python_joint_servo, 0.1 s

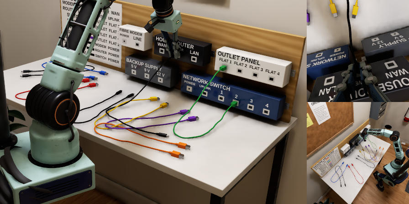R joints -17 28 13 79 -12 49 13, 627 275 989, 40 15 -90, -34 94 1, 10. Torso joints 228. Base. Camera -345 -1007 1492, 52 75 -41, 83 -55 4
arm.servo_j([-0.291, 0.482, 0.230, 1.385, -0.204, 0.854, 0.228])
arm.gripper.move(0.010)
torso.move(0.228)
base.move(0.000, 0.000, 0.000)

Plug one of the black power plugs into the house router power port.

arm.servo_j([-0.291, 0.508, 0.229, 1.355, -0.209, 0.844, 0.218])
arm.gripper.move(0.005)
